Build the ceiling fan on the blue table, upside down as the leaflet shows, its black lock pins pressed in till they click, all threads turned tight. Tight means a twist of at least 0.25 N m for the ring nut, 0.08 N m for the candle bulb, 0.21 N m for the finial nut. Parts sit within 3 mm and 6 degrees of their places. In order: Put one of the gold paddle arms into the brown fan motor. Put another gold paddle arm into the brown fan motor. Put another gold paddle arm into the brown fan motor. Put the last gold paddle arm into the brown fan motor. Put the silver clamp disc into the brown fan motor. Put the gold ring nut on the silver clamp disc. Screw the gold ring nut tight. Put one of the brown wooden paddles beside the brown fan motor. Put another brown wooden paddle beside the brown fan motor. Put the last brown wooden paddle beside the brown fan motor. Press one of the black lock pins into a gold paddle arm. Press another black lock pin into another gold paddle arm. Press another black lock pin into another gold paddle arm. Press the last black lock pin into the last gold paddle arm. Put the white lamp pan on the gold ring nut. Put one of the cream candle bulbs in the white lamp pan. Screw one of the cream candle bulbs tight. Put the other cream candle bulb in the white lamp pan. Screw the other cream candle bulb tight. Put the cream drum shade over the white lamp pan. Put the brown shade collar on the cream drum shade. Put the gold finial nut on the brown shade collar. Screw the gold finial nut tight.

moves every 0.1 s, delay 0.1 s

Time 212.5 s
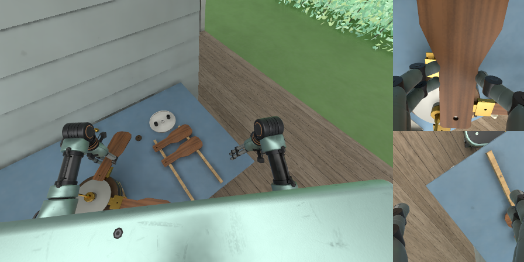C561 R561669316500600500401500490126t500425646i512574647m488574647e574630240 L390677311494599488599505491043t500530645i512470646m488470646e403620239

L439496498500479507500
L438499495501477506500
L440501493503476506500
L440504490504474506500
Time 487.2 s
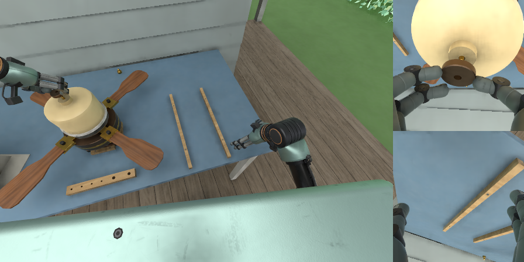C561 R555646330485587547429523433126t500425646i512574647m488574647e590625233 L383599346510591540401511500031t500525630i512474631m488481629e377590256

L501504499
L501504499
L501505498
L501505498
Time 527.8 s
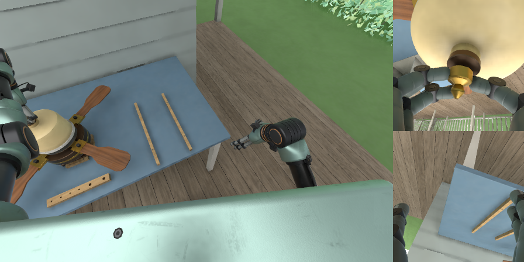C560 R555646330485587547429523433126t500425646i512574647m488574647e589625234 L333627334472590467593517468016t500521629i512483630m488493628e392582286

L501502501
L501502500
hold
hold
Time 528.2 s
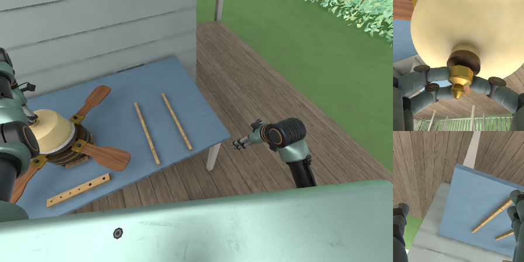C560 R555646330485587547429523433126t500425646i512574647m488574647e589625234 L333627334472590467593517468016t500521629i512483630m488493628e392582286

L501503499
hold
L502501501
L501501500
hold
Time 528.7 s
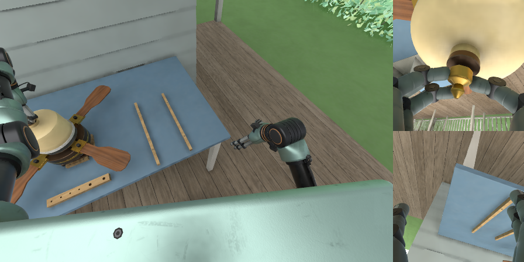C560 R555646330485587547429523433126t500425646i512574647m488574647e589625234 L333627334472590467593517468016t500521629i512483630m488493628e392582287

L501502499
L501503499
hold
hold
L503502500
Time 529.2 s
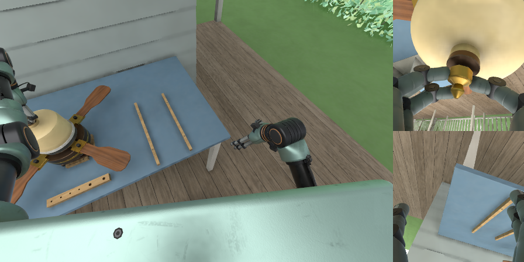C560 R555646330485587547429523433126t500425646i512574647m488574647e589625234 L333627334472590467593517468016t500521629i512483630m488492628e392582286

L503502501
L503501501
L505500500
L503500501
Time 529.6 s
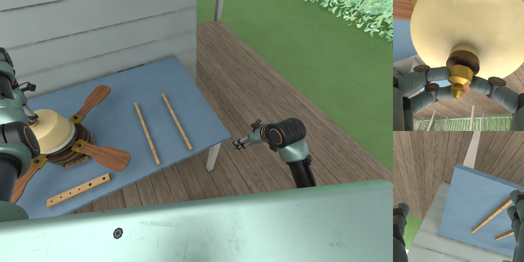C560 R555646330485587547429523433126t500425646i512574647m488574647e590625234 L334627334472590467593517468016t500520629i512483630m488492628e393582286

L501501501
L501502500500500500500
L501503500t500492495i500512495m500500501
hold
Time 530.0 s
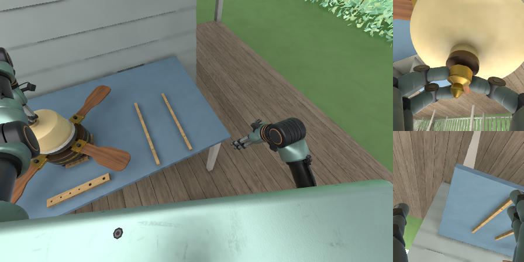C560 R555646330485587547429523433126t500425646i512574647m488574647e589625234 L333627334472590466593517468016t500520629i512483630m488492628e392581287

L502503500
L503502500
L503502499
L504501499
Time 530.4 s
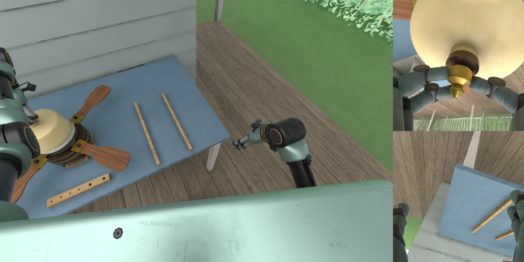C560 R555646330485587547429523433126t500425646i512574647m488574647e590625234 L334627334472590467593517468016t500520629i512483630m488492629e393582286

L504500498
L503500498
L502501499
L501502499
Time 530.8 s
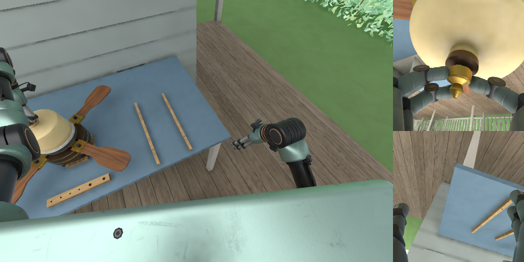C561 R555646330485587547429523433126t500425646i512574647m488574647e590625233 L334627333472590467593517468016t500520629i512483631m488492629e392583286

hold
hold
L502503499
L501502498
L500501497
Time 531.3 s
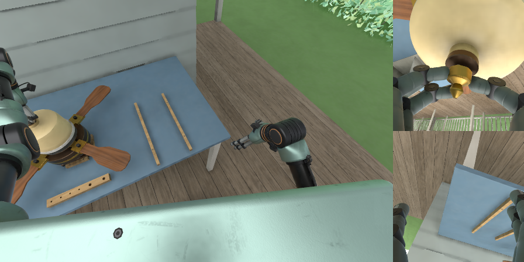C561 R555646330485587547429523433126t500425646i512574647m488574647e590625233 L334627333472590467593517468016t500520629i512482631m488492629e392582286

L501501497
L500500497
L499500496
hold
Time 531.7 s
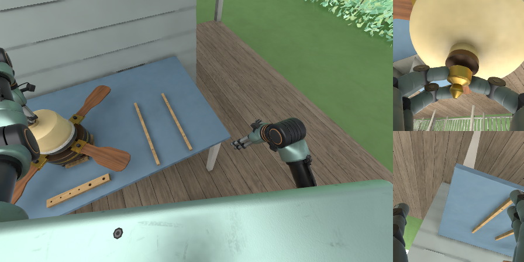C561 R555646330485587547429523433126t500425646i512574647m488574647e590625233 L333627333472590467593517468016t500520629i512483631m488492629e392583285

L498498497t500492496m500502498
L498499497
L498501497m500501499
L499502497
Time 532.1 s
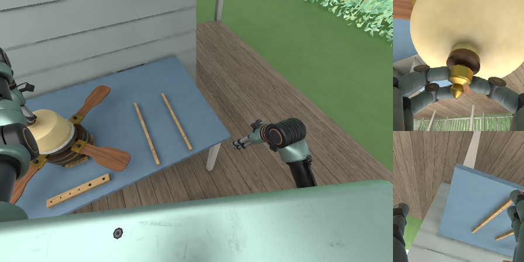C561 R555646330485587547429523433126t500425646i512574647m488574647e590625233 L333627333472590467593517468016t500520629i512483630m488493628e392582285

L500502497
L501502498
L500503498
hold
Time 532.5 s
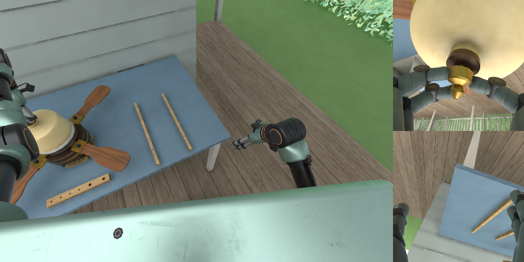C561 R555646330485587547429523433126t500425646i512574647m488574647e589625233 L333627333472590467593517468016t500520629i512483630m488493628e392582285

L500503498
hold
L500503499
L500503499500500499500
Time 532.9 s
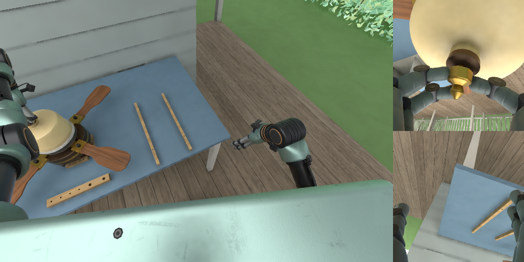C561 R555646330485587547429523433126t500425646i512574647m488574647e589625233 L333627333472590467593517468016t500520629i512483630m488493628e392582286

L500503498
L499502499
L498501500500500500500
L498501500
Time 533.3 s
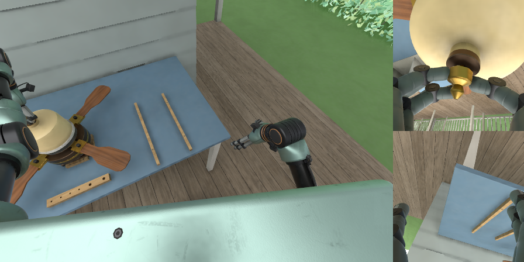C561 R555646330485587547429523433126t500425646i512574647m488574647e589625233 L333627333473590467593516468016t500521629i512483630m488493628e392581286

hold
L498500500
L499500500
L500501500
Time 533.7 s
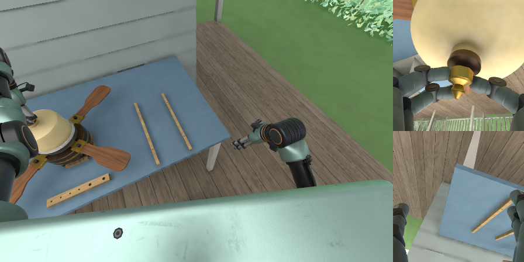C560 R555646330485587547429523433126t500425646i512574647m488574647e589625233 L333627333473590467593516468016t500521629i512484630m488493628e392581286

L500502499
L500503499
L500503499
L500502501
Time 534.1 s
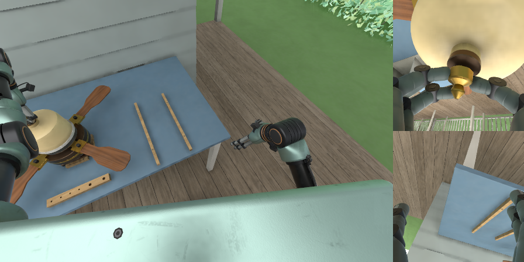C560 R555646330485587547429523433126t500425646i512574647m488574647e589625234 L333627334472590467593517468016t500521629i512484630m488493628e392581286

L499501502
hold
L500500503
L500500502
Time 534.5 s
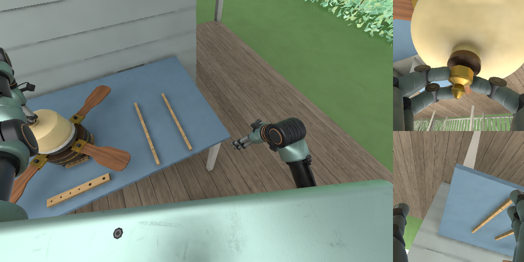C560 R555646330485587547429523433126t500425646i512574647m488574647e589625234 L333627334473590467593516468016t500521629i512484630m488493628e392580288

L500501500
hold
L501502499
L501503499
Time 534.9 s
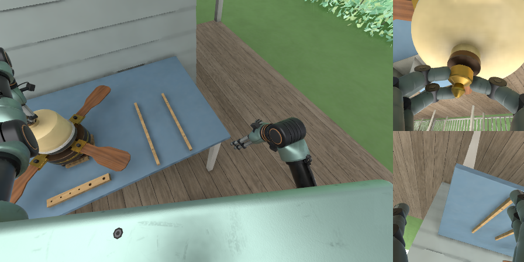C560 R555646330485587547429523433126t500425646i512574647m488574647e589625234 L333627334472590467593517468016t500521629i512484630m488493628e392581287

L501502500
L501501502
L502501503
L503500503
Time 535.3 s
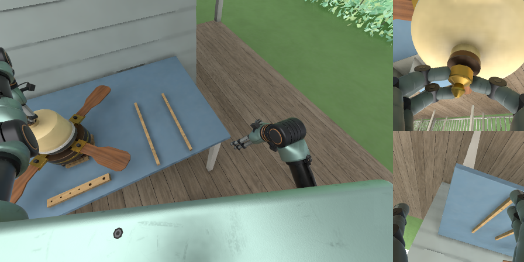C560 R555646330485587547429523433126t500425646i512574647m488574647e589625234 L333627334473590467593517468016t500521629i512484630m488493628e392581287

L503499502
L502500501
L501501500
L501502500
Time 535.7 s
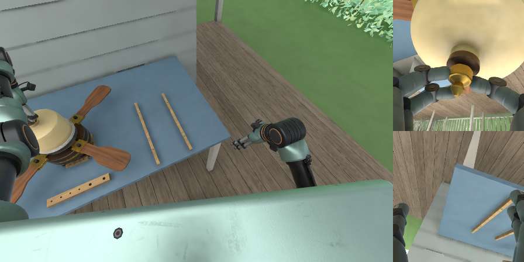C560 R555646330485587547429523433126t500425646i512574647m488574647e590625234 L333627334473590467593516468016t500521629i512483631m488493628e392581287

hold
hold
L501503501501515500500
L501503501501530500500
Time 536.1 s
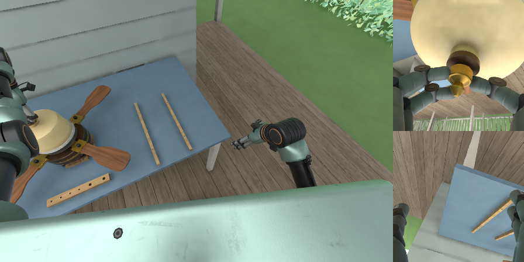C560 R555646330485587547429523433126t500425646i512574647m488574647e589625233 L333627334470590470590517460016t500521629i512483631m488492627e392584284

L501503501500537500500
L501503501500543500500
L501503501500548500500
L502503501500549500500m500500501
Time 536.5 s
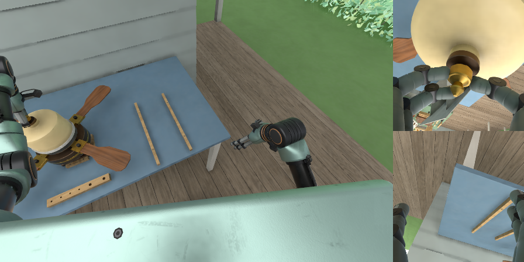C560 R555646330485587547429523433126t500425646i512574647m488574647e590625234 L332627335457590493550517415016t500521629i512483631m488492627e386596268

L502503500499549500500
L503503500499551500500
L503503500500551500500
L504503499500550499500
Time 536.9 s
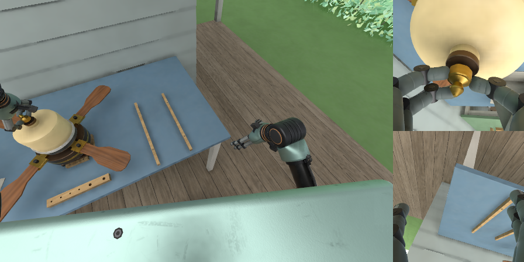C561 R555646330485587547429523433126t500425646i512574647m488574647e590625233 L333627337463590524479517404016t500520629i512483631m488492627e375592248

L504503499499549499500
L505503499499546500500
L505502498500544500500
L505502497500544499500
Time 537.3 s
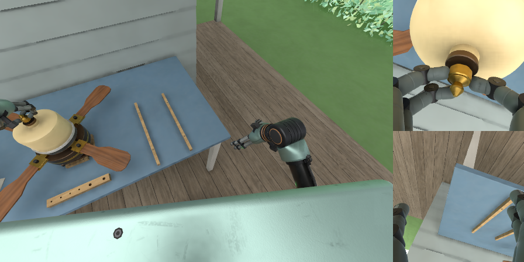C561 R556646330485587547429523433126t500425646i512574647m488574647e590625233 L334627338486590541422516439016t500520629i512483631m488492628e369582239

L504503497500543500500
L504503496500542500500
L503502496499542500500
L502503496499541500500
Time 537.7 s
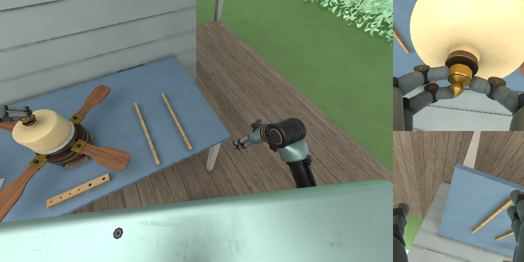C561 R555646330485587547429523433126t500425646i512574647m488574647e590625233 L335627337513590541401517496016t500520629i512483631m488492628e370583247

L502503495500539501500
L501503495500536501500
L501503495499531500500i500513493m500500502
L501502495499518500500
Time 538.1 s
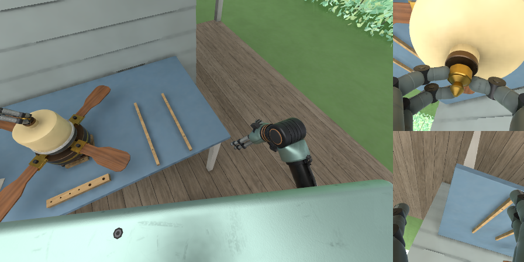C561 R555646330485587547429523433126t500425646i512574647m488574647e589625233 L336627337532590530413516546016t500521629i512483631m488492628e374578265

hold
hold
hold
L501499498500500500500
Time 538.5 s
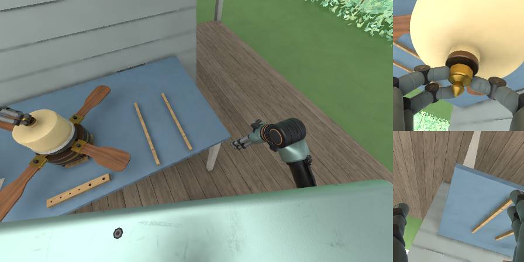C561 R555646330485587547429523433126t500425646i512574647m488574647e590625233 L336627337534590528415516551016t500521630i512483631m488493628e375577267

hold
hold
hold
L501498499
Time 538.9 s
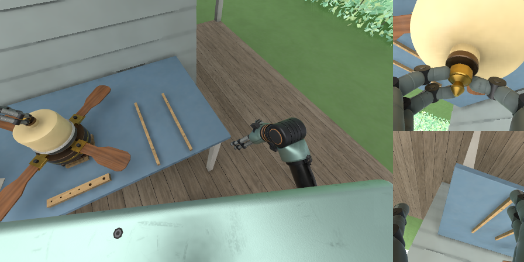C561 R555646330485587547429523433126t500425646i512574647m488574647e590625233 L336627337534590528415516551016t500521630i512483631m488493628e376577267

hold
hold
hold
L501501497t500492496i500510495
L500503496499499501500t500497498i500505498m500500501
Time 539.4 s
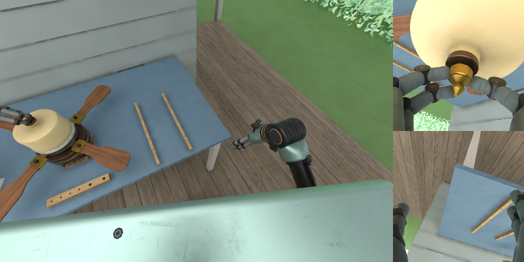C561 R555646330485587547429523433126t500425646i512574647m488574647e590625233 L336627337534590528415516551016t500521630i512483631m488493628e375578267

L500503496499498500500t500501500i500499500m500499500
L500503496498497501500t500502500i500498500m500498500
L499502497494491506500t500503500i500497500m500496501
L499501497489484511500t500504500i500496500m500495501
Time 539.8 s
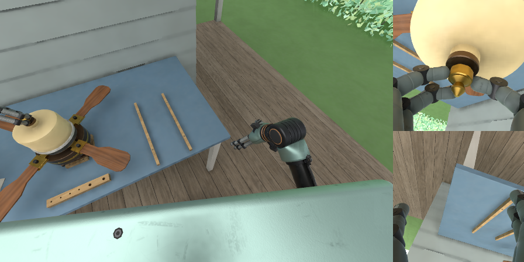C561 R555646330485587547429523433126t500425646i512574647m488574647e589625233 L336627337528592527411514544020t500523630i512481631m488491627e375580265

L500502496486481512500t500505500i500493500m500485503
L500504497484481512500t500501500i500496500m500483503
L499505499483481511500t500499500i500498499m500484503
L501504500484479509500t500498500m500494501
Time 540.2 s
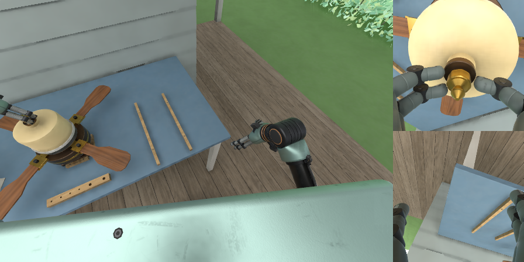C560 R556646330485587547429523433126t500425646i512574647m488574647e590625234 L335629336506599509401504515033t500526629i512476631m488475630e379584268

L502502500489467505500m500501500
L502500499496455502500t500499500i500500501
L502499498499450500500m500503500
L501499498500448500500m500501500
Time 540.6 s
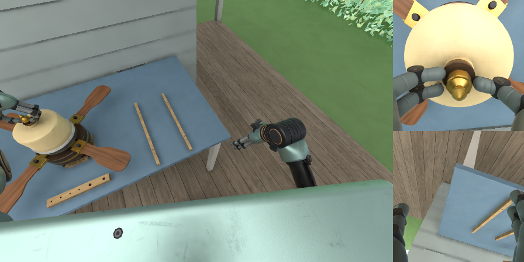C561 R555646330485587547429523433126t500425646i512574647m488574647e590625233 L335629336500600500410500456033t500526630i512477630m488476630e382584272

L501500499501448500500t500496498i500501500m500501499
L502500500501448500500t500494498i500502499m500502499
L502500500500448500500t500495498
L502499500500448500500i500501500
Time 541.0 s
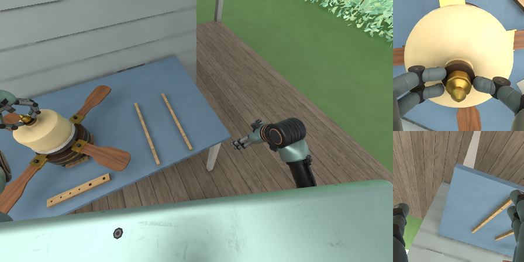C560 R555646330485587547429523433126t500425646i512574647m488574647e590625234 L335630336500600500468500405031t500525630i512479629m488476630e382584273

L502499500500448500500t500496498
L502499500501448500500
L502499500501449500500t500497499i500499501m500501500
L502499501500448500500
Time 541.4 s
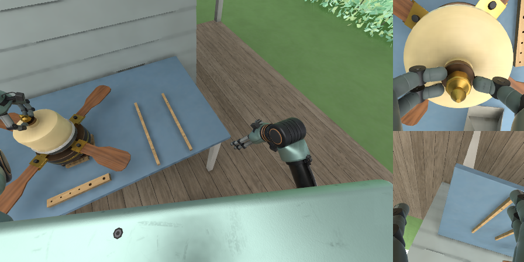C560 R555646330485587547429523433126t500425646i512574647m488574647e590625234 L335630336500600500544500410031t500525630i512479629m488476630e382584272

L502499501500449499500t500498499
L502499501501448500500i500498501
L501499500501447500500
L501499500500449500500t500499499m500500499
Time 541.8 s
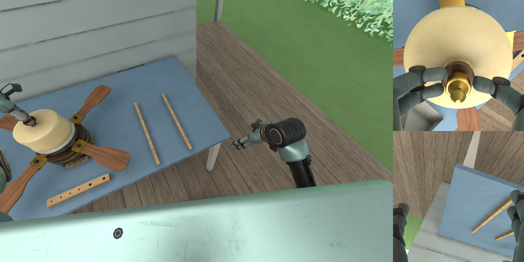C560 R555646330485587547429523433126t500425646i512574647m488574647e590625234 L335630336500600501594500467032t500525630i512479629m488475631e382584272

L501499500500448500500
L501499500500449500500m500502500
L501499499500449500500t500498499i500500501m500503499
L501499498500449500500t500497499i500501500m500504499
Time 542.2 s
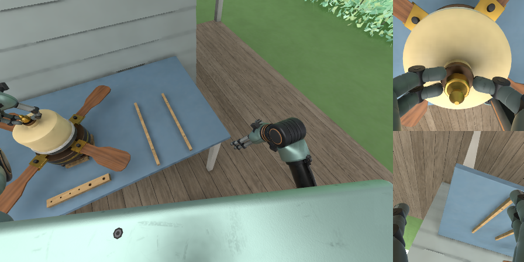C561 R555646330485587547429523433126t500425646i512574647m488574647e590625233 L335630336500600500590500544032t500525629i512478629m488474631e382584273

L501499498500449500500
L501499498500447500500t500496499
L501499499501447500500
L501499499501447500500t500497499
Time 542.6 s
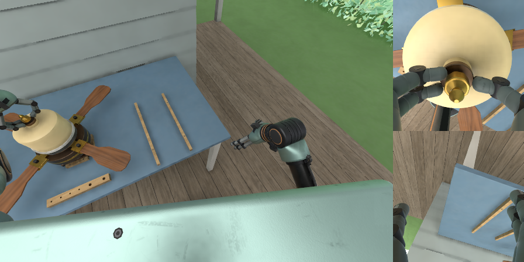C561 R555646330485587547429523433126t500425646i512574647m488574647e590625233 L335630336500600500533500594031t500524629i512479629m488474631e382584272

L501499499500448499500
L501499499500452499500m500503499
L501499499500470500500t500498500i500499501
L501499499500489501500
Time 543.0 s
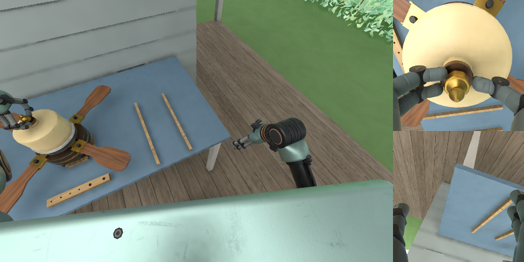C561 R555646330485587547429523433126t500425646i512574647m488574647e590625233 L335630336500600500470500595031t500524630i512479629m488474631e382584273

hold
Lt500499499
L501499498m500504498
L501498498t500497498i500501500m500506498
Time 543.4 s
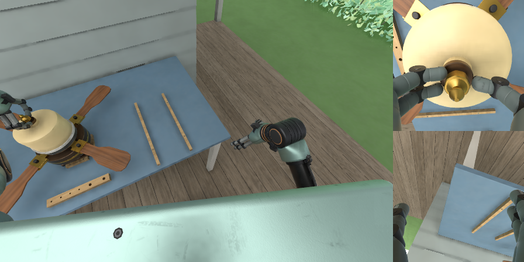C561 R555646330485587547429523433126t500425646i512574647m488574647e590625233 L335630336500600500468500595031t500525630i512479629m488475631e382584272

L501497497500501499500t500495498i500502500m500506498
Li500502499
L501497498500501500500i500501500
Lt500494498i500501500m500506498
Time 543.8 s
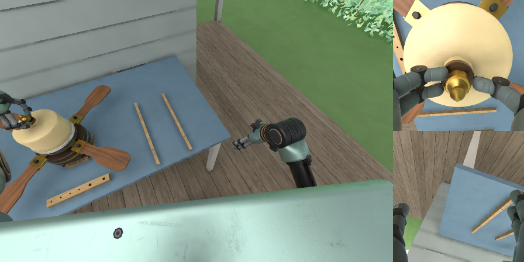C561 R555646330485587547429523433126t500425646i512574647m488574647e590625233 L335629336500600500470500595030t500525630i512481629m488475631e382584272

L501498498500505500500t500496498i500499500m500504498
L501498498500524500500m500505498
L501498498500543501500t500495498i500501500
L501499498501552501500t500494497m500506498
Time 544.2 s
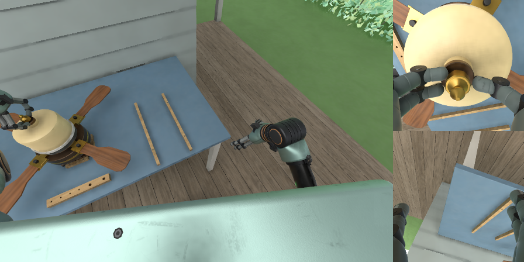C561 R555646330485587547429523433126t500425646i512574647m488574647e590625233 L335629336500600500503500600030t500525630i512480629m488475631e382584272

L501499498501554500500t500493497
L501499499500553500500t500492496i500502499m500507497
L500498499500554500500t500491496i500503499m500508497
L500498499500555500500
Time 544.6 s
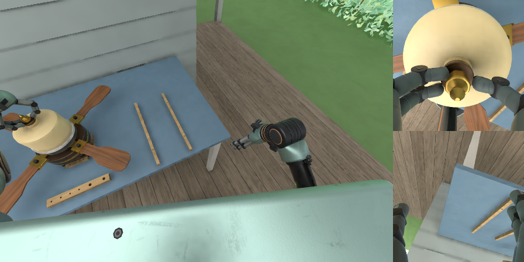C561 R555646330485587547429523433126t500425646i512574647m488574647e590625233 L335629336500600500574500567030t500525630i512481629m488475631e381584272

L500498499500554501500t500491496m500509497
L500499499500554501500
L500499499501553500500
L500499499501554500500
